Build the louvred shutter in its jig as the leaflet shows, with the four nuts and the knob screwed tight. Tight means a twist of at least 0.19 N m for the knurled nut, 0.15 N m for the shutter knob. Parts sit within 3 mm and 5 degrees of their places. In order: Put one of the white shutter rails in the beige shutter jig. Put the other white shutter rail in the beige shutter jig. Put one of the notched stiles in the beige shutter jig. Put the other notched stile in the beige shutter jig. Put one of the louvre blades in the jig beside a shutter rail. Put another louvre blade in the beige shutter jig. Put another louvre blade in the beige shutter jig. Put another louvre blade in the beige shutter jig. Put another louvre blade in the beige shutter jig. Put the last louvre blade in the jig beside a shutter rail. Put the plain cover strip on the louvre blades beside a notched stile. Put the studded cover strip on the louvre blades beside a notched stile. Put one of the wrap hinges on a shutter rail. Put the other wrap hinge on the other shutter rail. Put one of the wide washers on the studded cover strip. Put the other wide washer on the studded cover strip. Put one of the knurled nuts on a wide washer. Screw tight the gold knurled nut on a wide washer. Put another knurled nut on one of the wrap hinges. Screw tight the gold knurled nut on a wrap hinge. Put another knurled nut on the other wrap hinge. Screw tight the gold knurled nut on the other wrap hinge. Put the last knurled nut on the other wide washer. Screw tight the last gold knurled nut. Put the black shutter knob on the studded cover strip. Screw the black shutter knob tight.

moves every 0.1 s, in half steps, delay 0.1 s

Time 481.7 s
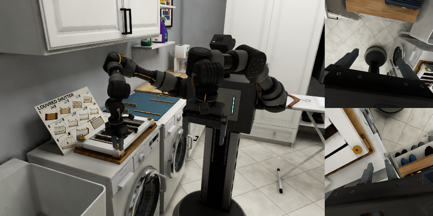C521 R446645480500600500581500441034e437552537 L533591407500600500410500544110e579534455

B575501507
B575501505
B572500504
B569500505
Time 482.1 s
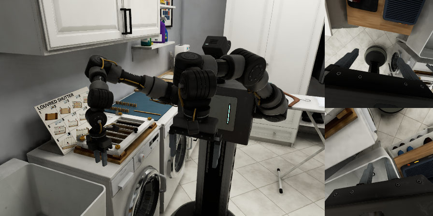C521 R433645449500600500582500443034e424552506 L522591377500600500409500542110e567534427

B566500505
B562500506
B558500505
B552500504
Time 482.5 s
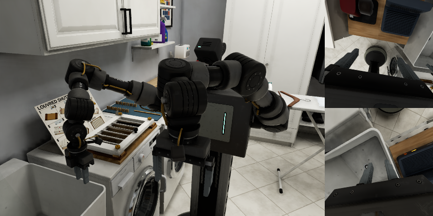C521 R423645422500600500583500444034e412552479 L512591352500600500409500541110e557534402

B545500504
B539500504
B532500503
B525500502
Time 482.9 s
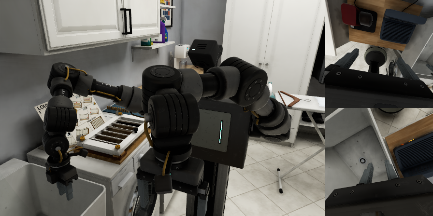C521 R416645403500600500583500445034e405552459 L506591333500600500408500540110e550534384

B517500501
B509500501
B502500498
B500500490
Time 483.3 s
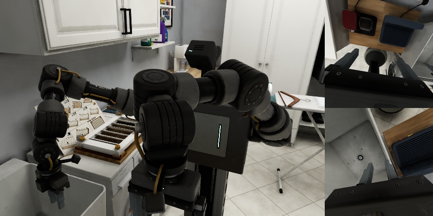C521 R413645394500600500584500445034e402552451 L503591325500600500408500540110e547534377

B500500478
L498500502e520480500 B500500467
R496502502 Le520480500 B499500457
B500500447
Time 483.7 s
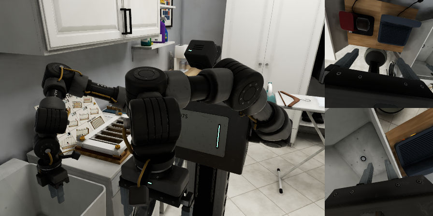C521 R409645402500600500581500441034e401552459 L496591328500600500410500544110e543533377

L500498504 B500500439
L498498504 B500500432
R498500502 B500500426
B500500421
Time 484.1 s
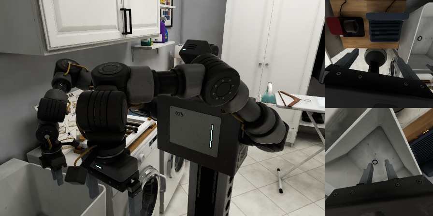C521 R400645427500600500569500428034e401552485 L473591340500600500419500559110e529532379

B500500418
R502500502 L500498502 B500500418
B500500417
B500500420
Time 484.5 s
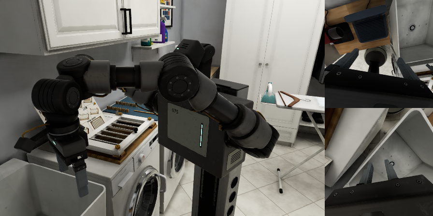C521 R393645464500600500551500414034e408552519 L444591362500600500435500576110e508532387

B500500421
B500500426
B499500433
R502498498 L502498498 B499500440
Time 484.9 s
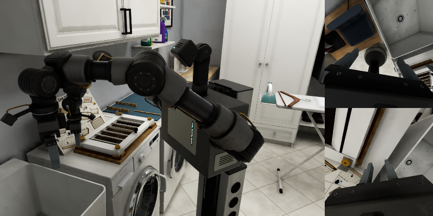C521 R396645499500600500530500405034e422552550 L422591388500600500454500589110e490532399

B500500449
R500498496 L502500496 B501500459
B500500469
R498500496 L501502494 B500500480
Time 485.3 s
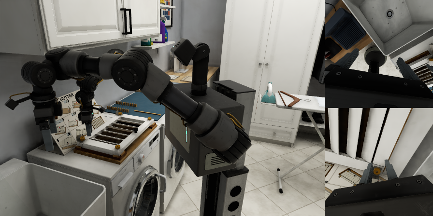C521 R402645522500600500515500401034e436552568 L411590409500600500468500595110e480532409

B500500491
R500498496 L502498496e486518513
Re498506502
hold
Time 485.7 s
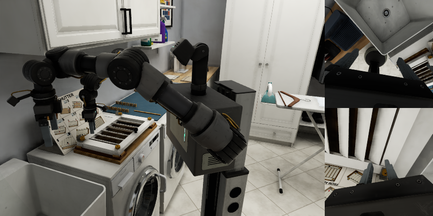C521 R404645527500600500512500401034e440552572 L409590413500600500471500596110e477533412

hold
hold
hold
hold
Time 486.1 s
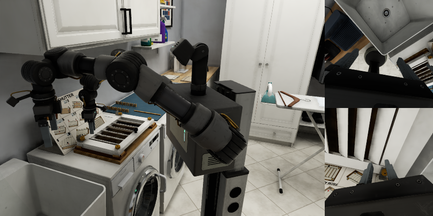C521 R404645527500600500512500401034e439553572 L409591413500600500471500596110e476534412

hold
hold
hold
R509500513500488500500
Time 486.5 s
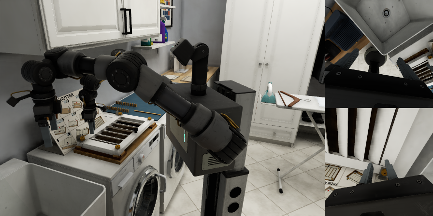C521 R404645527500600500512500401034e439553572 L409591413500600500471500596110e476534412

R515500526500474500500
R522500539500460500500
R527500547500450500500
R532500558500440500500
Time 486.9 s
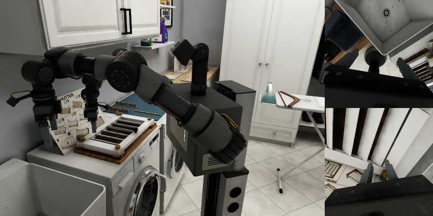C521 R406645531500600500527500404034e442553576 L409591413500600500471500596110e476534412

R537500565500432500500
R538500569502426500500
R540500573502424500500e552502556
R540500573500424500500e558504557
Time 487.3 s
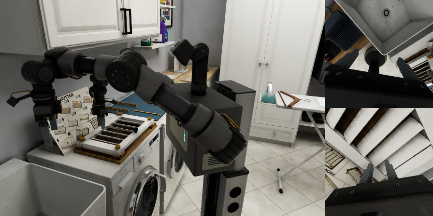C521 R413645544500600500568500426034e451554588 L409591413500600500471500596110e476534412

R542498573500422500500e561500551
R542500573502420500500e561498547
R542500573502422500500e563496544
R542500571502424500500e564498540
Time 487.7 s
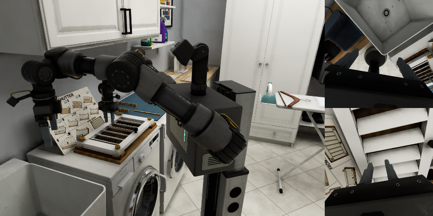C521 R422645559500600499596500473034e463554599 L409591413500600500471500596110e476534413

R544498570502422500500e566494536
R546498570502422500500e569494534
R550500570502422500500e571488528
R560500575502422500500e582478522
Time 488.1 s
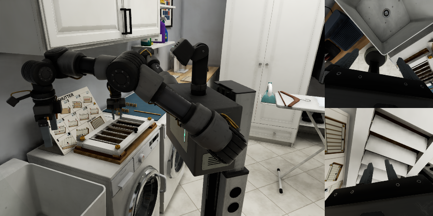C521 R431645574500600499596501527034e477554608 L409591413500600500471500596110e476534412

R569502578502424500500e590474518
R570504571502428498500
R560506555502434498500
R544508537502444498500
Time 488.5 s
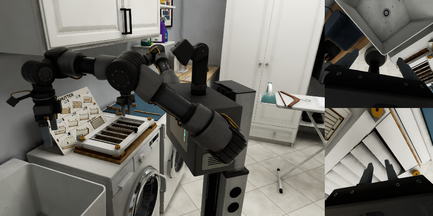C521 R444645588499600500569501572034e495550612 L409591413500600500471500596110e476534412

R530510524500452500500
R520512514500466500500
R515514510500480500500
R509510505
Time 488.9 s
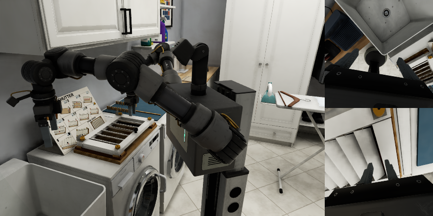C521 R451647594500600500541501591034e502548612 L409591413500600500471500596110e476534412

R504504502
hold
hold
R500508500
R502518500
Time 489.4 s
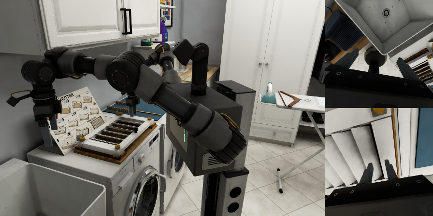C521 R452649595500600500538500593034e502548612 L409591413500600500471500596110e476534412

R502526498
R502524498
R499520494
R497514488
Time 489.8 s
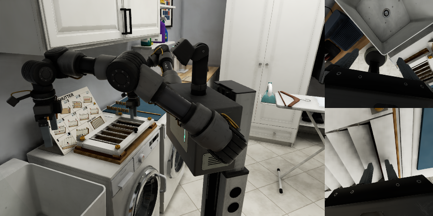C521 R452653595500600500538500593034e501551613 L409591413500600500471500596110e476534412

R494508481
R492502479
R491500477
R491500475
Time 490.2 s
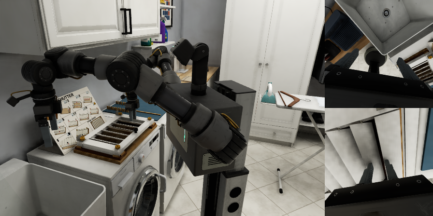C521 R451655592500600500538500593034e498553614 L409591413500600500471500596110e476534412

R491500477
R490498479
R491498477
R493500475
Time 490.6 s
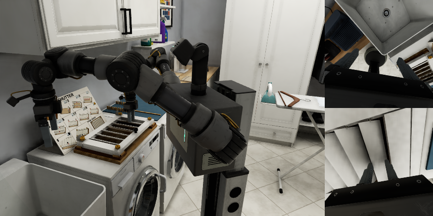C521 R449655587500600500538500593034e495555614 L409591413500600500471500596110e476534412

R493500477
R491500477
R491500477
R493500477
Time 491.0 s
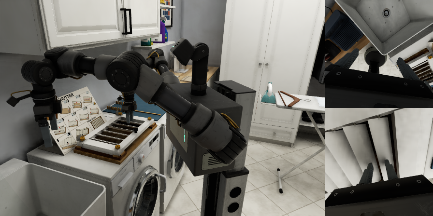C521 R447655583500600500538500593034e491558614 L409591413500600500471500596110e476534412

R493500477
R491500477
R491500477e478506495
R491500477e477498491
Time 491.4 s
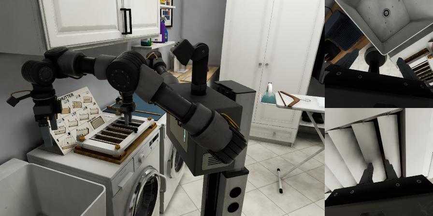C521 R445655578500600500538500593034e487561614 L409591413500600500471500596110e476534412

R493498477e479490490
R491498477e475492487
R491500477
R491500477
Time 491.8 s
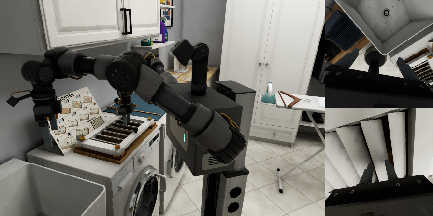C521 R443655573500600500538500593034e482560612 L409591413500600500471500596110e476534412

R491500477
R491498477
R493500477
R493500477
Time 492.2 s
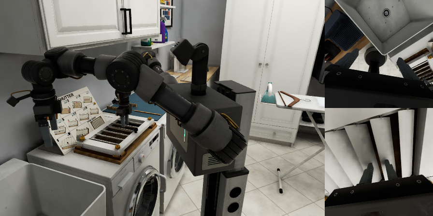C521 R441655569500600500538500593034e477559610 L409591413500600500471500596110e476534412

R491500477
R491498477
hold
hold
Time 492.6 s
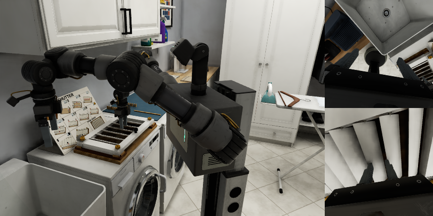C521 R440655564500600500538500593034e472557607 L409591413500600500471500596110e476534412

R500500500
hold
hold
R497500490
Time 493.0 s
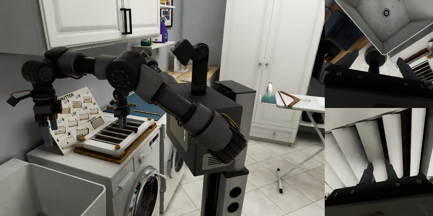C521 R439655563500600500538500593034e472557606 L409591413500600500471500596110e476534412

R494500481
R493500477
R491498477
R491498477
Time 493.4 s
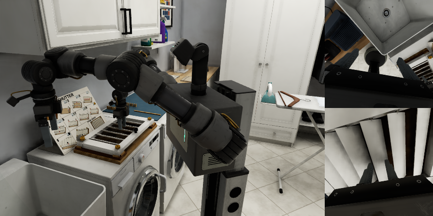C521 R438655561500600500538500593034e469555604 L409591413500600500471500596110e476534412

R491500477
R493500477
R491500477
R491498477
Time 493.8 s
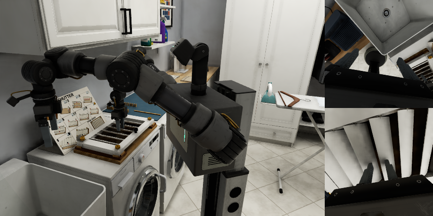C521 R436655556500600500538500593034e464552599 L409591413500600500471500596110e476534412

R491498477
R493500477
R493500477
R491500477
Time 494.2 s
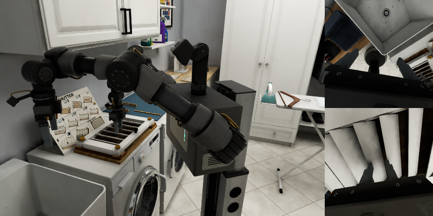C521 R434655551500600500538500593034e460550594 L409591413500600500471500596110e476534412

R491500477
R491500477
R493500477
R491498477
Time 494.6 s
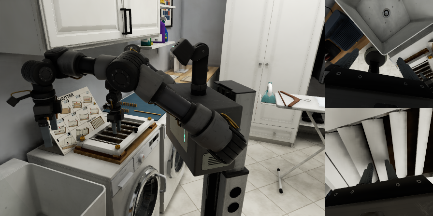C521 R432655547500600500538500593034e456548590 L409591413500600500471500596110e476534412

R493498477
R491498477
R493500477
R491500477
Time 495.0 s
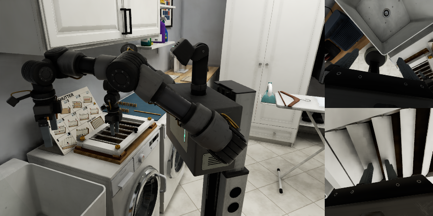C521 R431655542500600500538500593034e452547585 L409591413500600500471500596110e476534412

R491500477
R493500477
R493500477
R491500477
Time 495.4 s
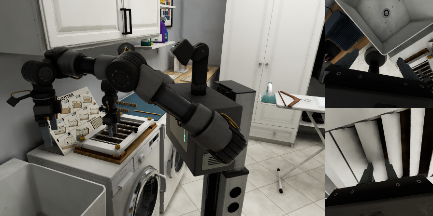C521 R429655537500600500538500593034e449546580 L409591413500600500471500596110e476534412

R491500477
R493500477
R493498477
R492498479
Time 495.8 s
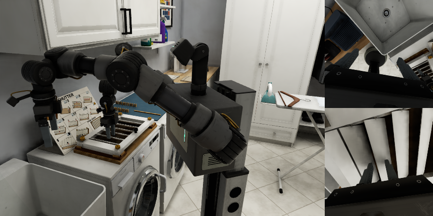C521 R427655532500600500537500593034e446545575 L409591413500600500471500596110e476534412

R491500477
R491500477
R491500477
R491500477e487508486
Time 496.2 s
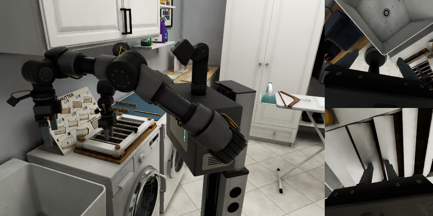C521 R425655528500600500538500593034e443544570 L409591413500600500471500596110e476534412

R492500479e489512493
R496500485e492510497
hold
hold
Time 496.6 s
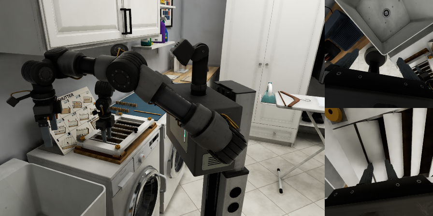C521 R423655524500600500537500593034e441546568 L409591413500600500471500596110e476534413

R500498500
hold
R500488498500498500500
R499470492500496500500
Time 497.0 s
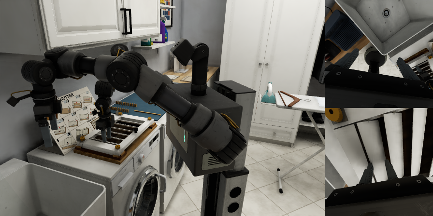C521 R423655524500600500538500593034e441546568 L409591413500600500471500596110e476534413

R499450476500494500500e508484497
R501440456500492500500e504482486
R500436434500492500500e495484469
R500434413500492500500e490480448
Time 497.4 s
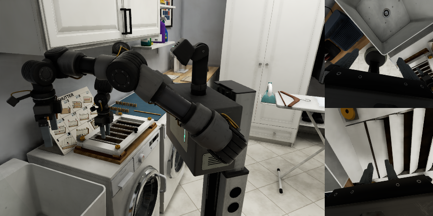C521 R423647519500600500534500594034e442542567 L409591413500600500471500596110e476534412

R503436404500492498500e485482438
R506442410500492498500e483488442
R509446421500492500500e473518457
R521444472500494500500
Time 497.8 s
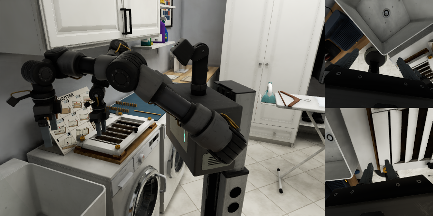C521 R424634501500600500528500596034e440539556 L409591413500600500471500596110e476534412

R536440536500494500500
R541446581500494500500
R542460593498494500500
R533474584e555490583
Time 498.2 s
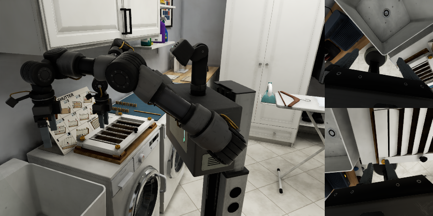C521 R429622504500600500524500597034e444537563 L409591413500600500471500596110e476534413

R524482571500496498500e553488564
R516488552
R514492538e533496532
R510494521e520492514
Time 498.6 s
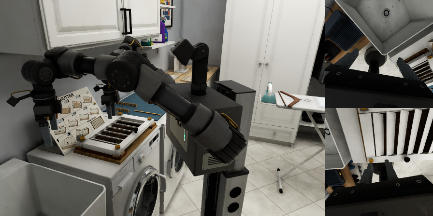C521 R435618519500600499522501598034e454536577 L409591413500600500471500596110e476534412

hold
hold
hold
hold
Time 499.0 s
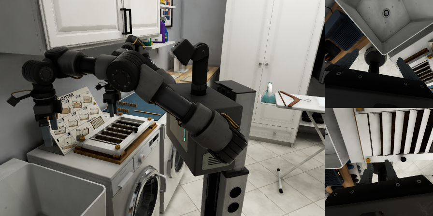C521 R436617522500600500522500598034e457535579 L409591413500600500471500596110e476534412

hold
hold
hold
R500500500
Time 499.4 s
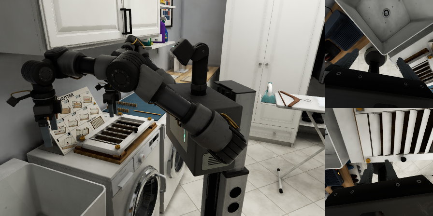C521 R436617522500600500522500598034e457535579 L409591413500600500471500596110e476534412

hold
hold
hold
hold
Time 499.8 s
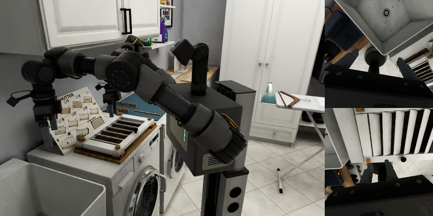C521 R436617522500600500522500598034e457535579 L409591413500600500471500596110e476534412

hold
hold
R500500500
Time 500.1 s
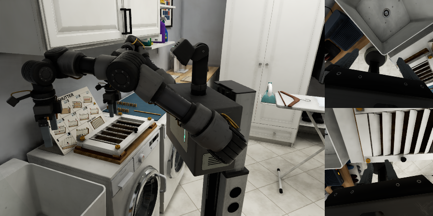C521 R436617522500600500522500598034e457535579 L409591413500600500471500596110e476534412

done
